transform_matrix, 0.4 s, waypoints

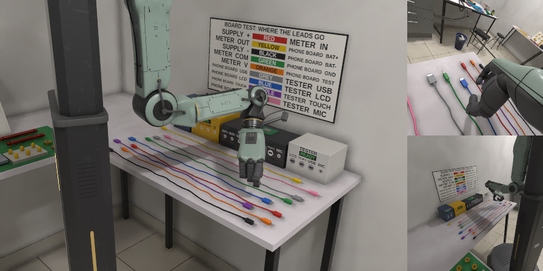R 390 -60 49, 12 -3 -99, -59 -81 -5, 18, tips 22 30 129, 23 83 131, 8 52 90, -13 48 80. Base. Camera -195 -1003 643, 36 85 -38, 93 -38 3
matrix: 0.799 -0.589 0.122 0.390 -0.591 -0.806 -0.030 -0.060 0.116 -0.048 -0.992 0.049; gripper: 0.018; thumb: 0.022 0.030 0.129; index: 0.023 0.083 0.131; middle: 0.008 0.052 0.090; ring: -0.013 0.048 0.080
base: 0.000 0.000 0.000

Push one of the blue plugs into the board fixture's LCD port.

matrix: 0.694 -0.714 0.094 0.381 -0.712 -0.700 -0.052 -0.061 0.103 -0.030 -0.994 0.033; index: 0.022 0.083 0.131
